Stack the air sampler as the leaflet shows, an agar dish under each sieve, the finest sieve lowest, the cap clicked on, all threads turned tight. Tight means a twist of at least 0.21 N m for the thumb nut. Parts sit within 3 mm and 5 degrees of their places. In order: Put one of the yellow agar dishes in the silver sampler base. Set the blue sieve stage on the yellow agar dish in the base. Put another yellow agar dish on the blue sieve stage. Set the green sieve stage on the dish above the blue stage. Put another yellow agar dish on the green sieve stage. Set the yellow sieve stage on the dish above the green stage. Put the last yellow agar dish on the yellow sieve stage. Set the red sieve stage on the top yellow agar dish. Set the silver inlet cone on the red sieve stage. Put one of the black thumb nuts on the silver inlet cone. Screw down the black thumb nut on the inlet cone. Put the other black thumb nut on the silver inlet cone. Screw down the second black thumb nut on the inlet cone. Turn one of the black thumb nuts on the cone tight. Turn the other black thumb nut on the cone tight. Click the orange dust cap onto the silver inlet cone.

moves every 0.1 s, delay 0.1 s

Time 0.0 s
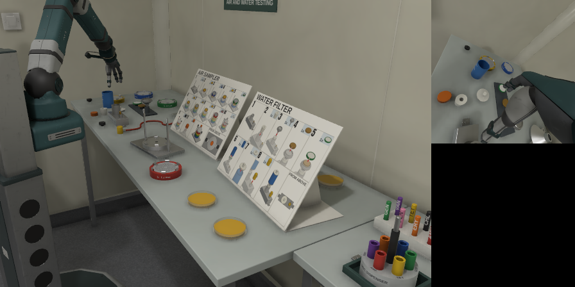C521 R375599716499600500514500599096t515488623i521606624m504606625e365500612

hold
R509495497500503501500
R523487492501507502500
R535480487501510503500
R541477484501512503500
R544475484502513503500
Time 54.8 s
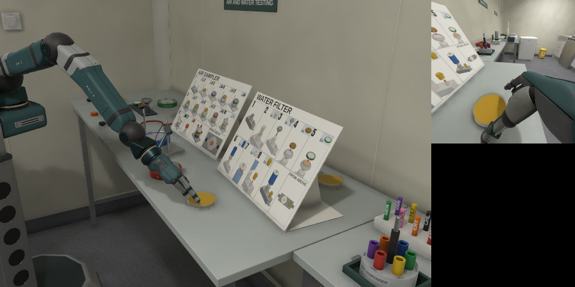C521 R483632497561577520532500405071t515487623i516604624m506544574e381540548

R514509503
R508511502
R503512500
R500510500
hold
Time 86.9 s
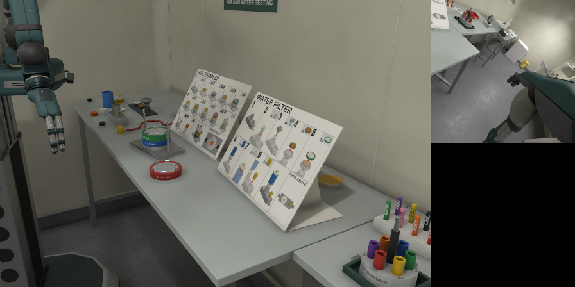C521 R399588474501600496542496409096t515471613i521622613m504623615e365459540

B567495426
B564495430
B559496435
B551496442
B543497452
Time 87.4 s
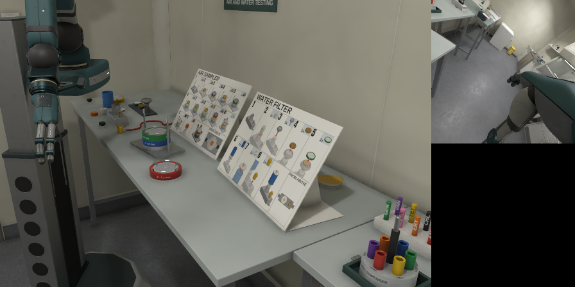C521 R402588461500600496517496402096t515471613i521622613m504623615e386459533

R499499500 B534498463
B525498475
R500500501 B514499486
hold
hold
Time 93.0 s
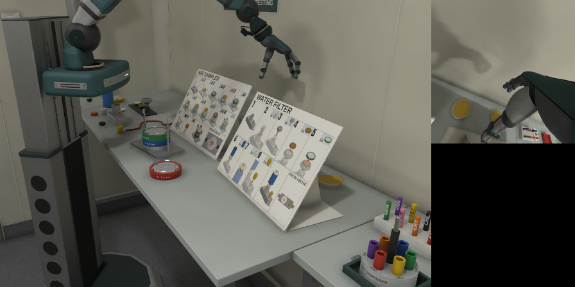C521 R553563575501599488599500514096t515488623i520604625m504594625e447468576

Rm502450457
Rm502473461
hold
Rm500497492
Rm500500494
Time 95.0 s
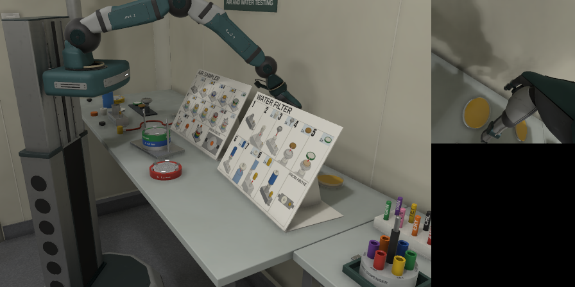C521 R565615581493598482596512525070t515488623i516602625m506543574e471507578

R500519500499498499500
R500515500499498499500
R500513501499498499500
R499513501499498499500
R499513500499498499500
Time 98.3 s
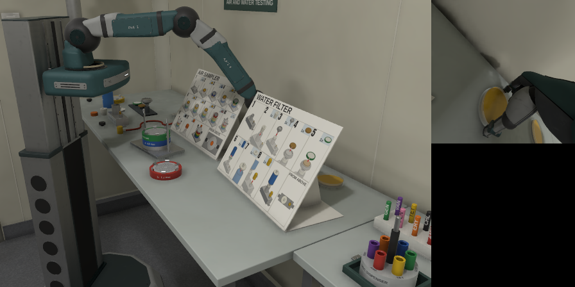C521 R563637578507597478595500530058t515496624i515594627m506543574e474520577

Rt500504501i500502500m500500499
Rt500508502i500496501m500500497
Rt500510502
Ri500494501m500500497
Rm500500497
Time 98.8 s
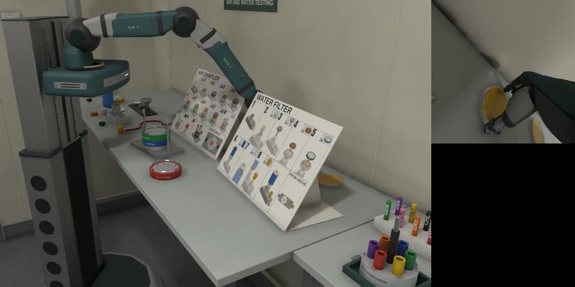C521 R563637578507597478595500530055t515500626i515595627m506543571e474520577

Rm500500497
Rm500500497
Ri500494501m500500497
R501496502500500502500m500500497
R502491504500499504500
R503487505500499504500t500507500m500500497
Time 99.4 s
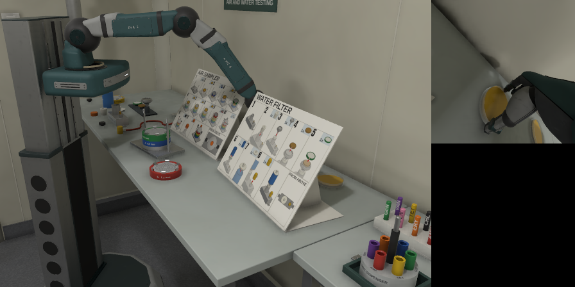C521 R564636579505597478595502531054t515500626i515595627m506544566e474519578

R503486505501500504500
R503486504501501504500
R503485503501501504500t500507500i500492501m500501499
R503481502501501504500
R503474502502502503500t500508501m500501499
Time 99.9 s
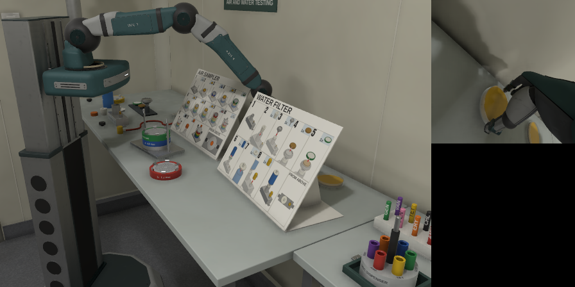C521 R565629581498598479595509530055t515500625i515595627m506544563e473515579

R502465501503504502500t500510501i500492501
R500459500503505502500
R498455498503505501500
R496455496502504500500
R495455496501502499500
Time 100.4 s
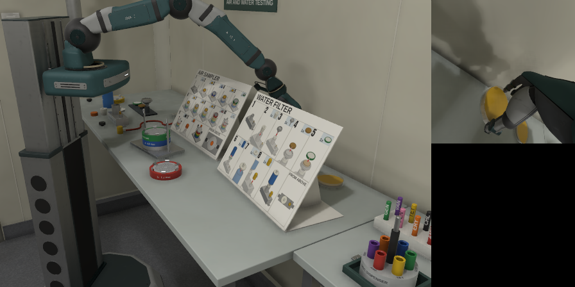C521 R565609581494598484597510523055t515500625i515595626m506545562e469500578

R494456496500500498500
R492456496499498497500
R489457496498497496500
R487457496498497496500
R485457497498497497500
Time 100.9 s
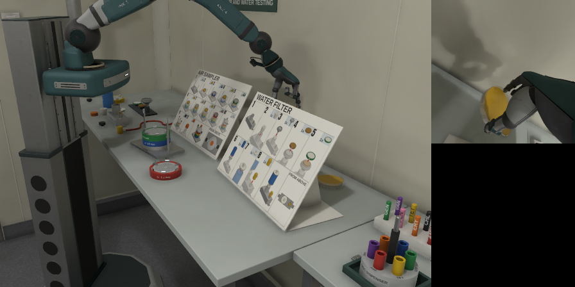C521 R561585579500598482597505525055t515500625i515595626m506545562e459481577

R484459498498497497500
R483462499498497497500
R483466499498497498500
R485473500498498499500
R492484500
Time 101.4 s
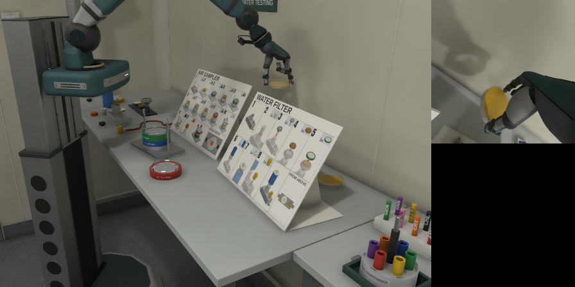C521 R552565578507597478595500530055t515500625i515595626m506545562e446467577

hold
R501500499500500500500
hold
hold
hold
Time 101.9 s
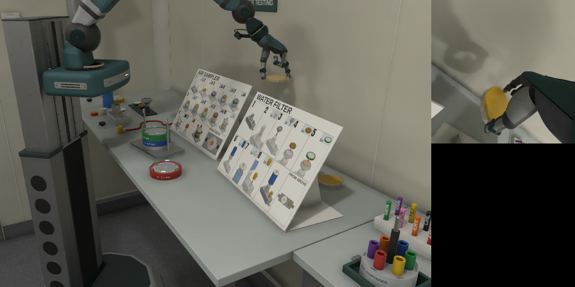C521 R551563578507597478595500530055t515500625i515595626m506545562e445466577

hold
R500500500 B500500500
B495500496
B485500489
B474501477
B463502463
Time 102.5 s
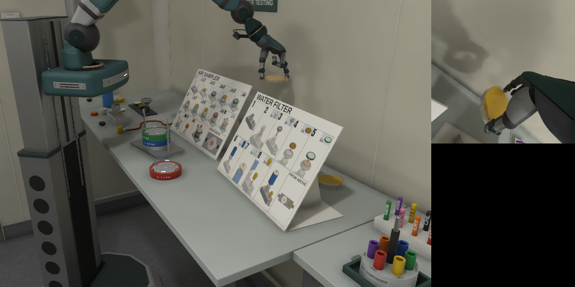C521 R548563579507597478595500531055t515500625i515595626m506545562e439466578

R498498498 B454503455
B446504451
B440504447
B435505446
R499500500 B432506445
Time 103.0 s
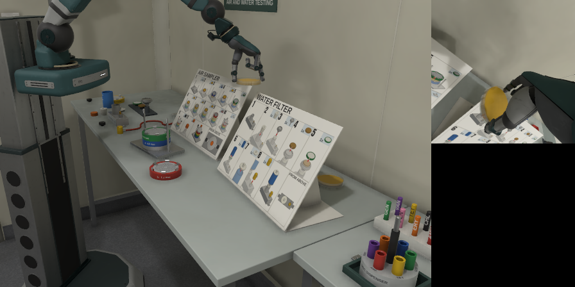C521 R519563560504597477599500516055t515500625i515595626m506545562e410466575

R499500499 B430506446
B431506450
R500499501 B435505454
B439505459
B445504464
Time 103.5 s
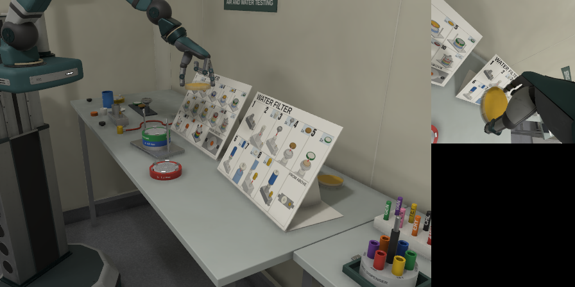C521 R478562543500597476600500497055t515500625i515595626m506545562e374466577

B453504470
R501500501 B463503478
R502501500 B473503485
R502501500 B484502494
hold
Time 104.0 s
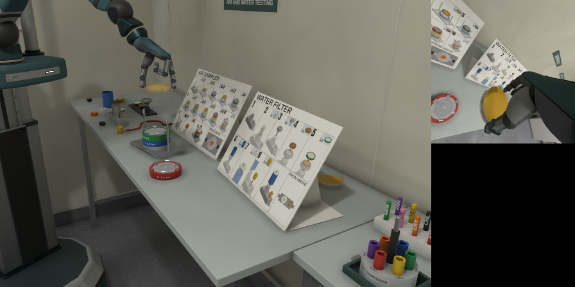C521 R453562537497597477599500487055t515500625i515595626m506545562e357466582

hold
hold
hold
hold
hold
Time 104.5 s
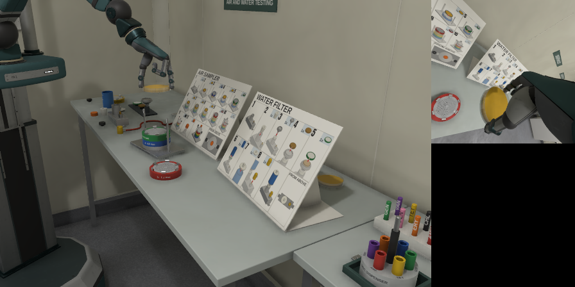C521 R454563539497597477599500488055t515500625i515595626m506545562e357466582

hold
hold
hold
hold
R491506513500499500500 B500500500
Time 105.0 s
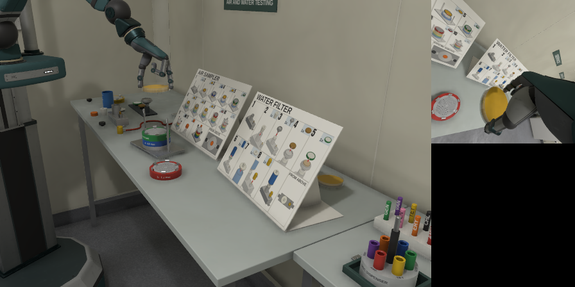C521 R453563538497597477599500487055t515500625i515595626m506545562e357466582

R481513526500497500500
R475518534500496500500
R473520538500495500500
R474523539500495500500
R475525539500494500500
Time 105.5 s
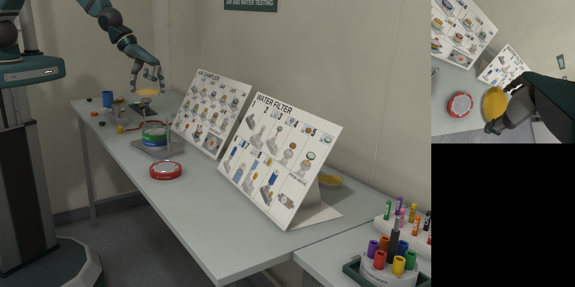C521 R443571553499597476600499494055t515500625i515595626m506545562e352461588

R476527539500494501500
R479529540501494501500
R483531540501493500500
R488533540500493500500
R495535539500492500500
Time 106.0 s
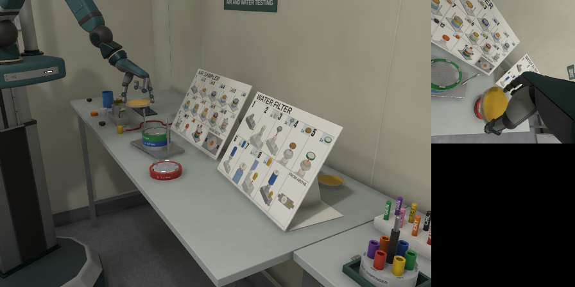C521 R432586573502597476600499506055t515500625i515595626m506545562e355462593

R501536538500492501500
R508534535501493501500
R513530531501493500500
R515524525500494499500
R514519520500496499500
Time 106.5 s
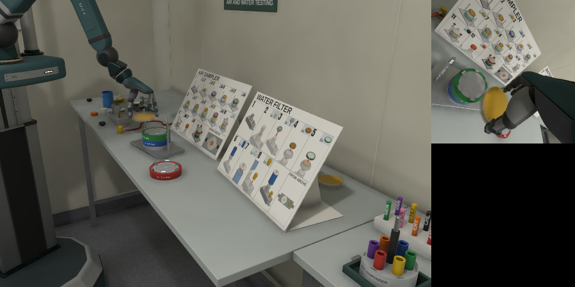C521 R435604591504597477598500519055t515500625i515595626m506545562e368473598

R511514515500497500500
R509509511500498500500
R507505507500499500500
R504504505500499500500
hold
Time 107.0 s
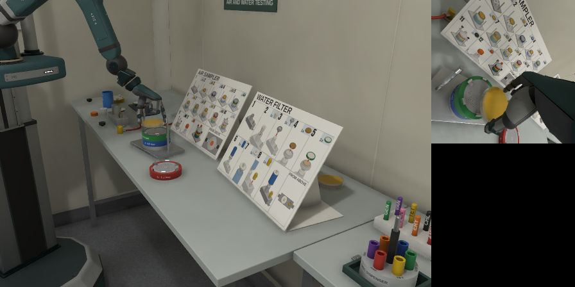C521 R440610597505597477597500523055t515500625i515595626m506545562e373478601

hold
hold
hold
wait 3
R500503513500497500500
R501507523500495500500
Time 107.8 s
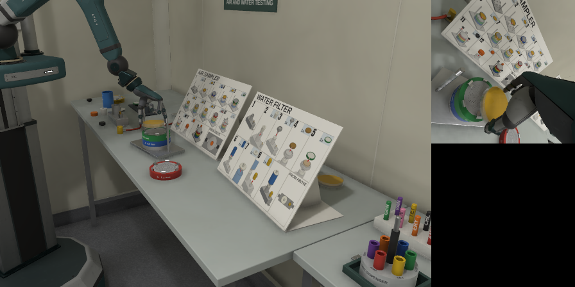C521 R440610599506597477597500525055t515500625i515595626m506545562e373478602

R501512519500496500500
R501515510
R500515503
R500513501
R500508501
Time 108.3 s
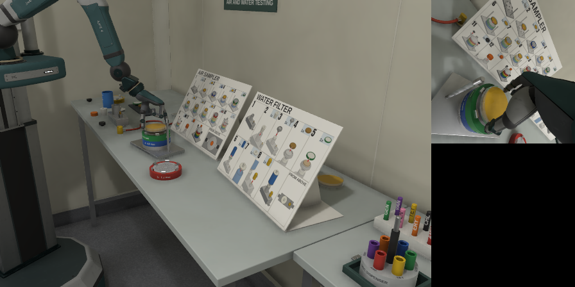C521 R441618604507597478596500529055t515500625i515595626m506545562e377484604

Rt501507500i501493501
Rt500502500i500498500
Rt500499500i500501500
Rt500497501i500503500
Rt500495500i500504499
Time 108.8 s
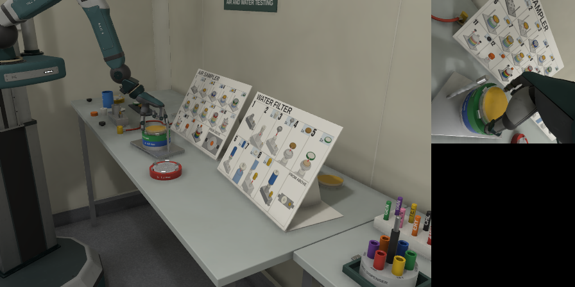C521 R441618604507597478596500529058t515498625i515597626m506545562e378484605

Rt500490498i500506498m500499505
Ri500506498m500499506
Ri500505499m500500507
Ri500503499m500500506
Rm500500505
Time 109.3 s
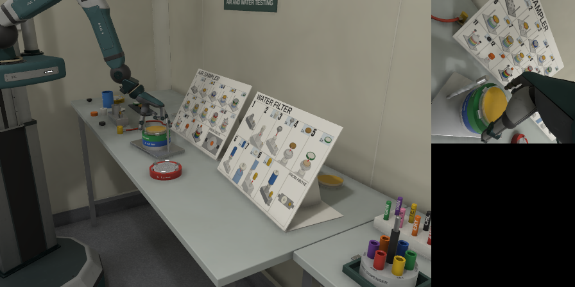C521 R441618604507597478596500529071t515489623i515605624m506544570e378484605

Rm500500504
Rm500500502
hold
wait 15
R499484500
R498469503500499500500
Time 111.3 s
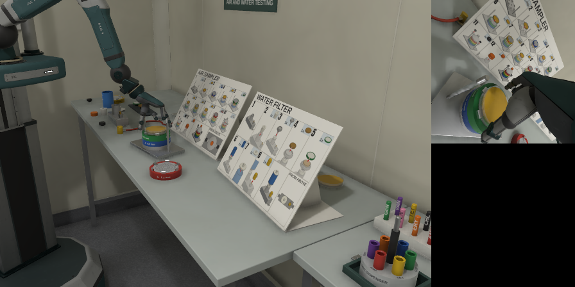C521 R441616604507597478596500529071t515488623i515605624m506544574e377482605

R491467517501498500500
R483475531502496500500
R478486539503495500500
R474495543503494501500
R472501544503493501500
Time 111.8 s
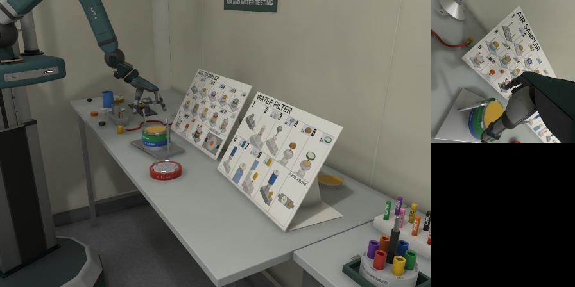C521 R432605620508598482593499536071t515488623i515605624m506544574e368472612

R471504544503493501500
R475504546504493501500
R480505548504493501500
R485505550504492501500
R490505552503492501500
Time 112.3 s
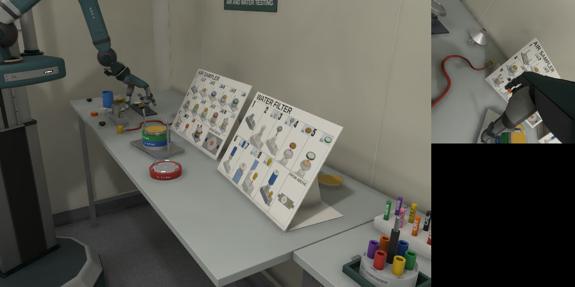C521 R420607644509599488588498548071t515488623i515605624m506544574e365472624

R494504553503493501500
R496505553504493501500
R497504553504494501500
R497504553503494502500
R497503554503494502500
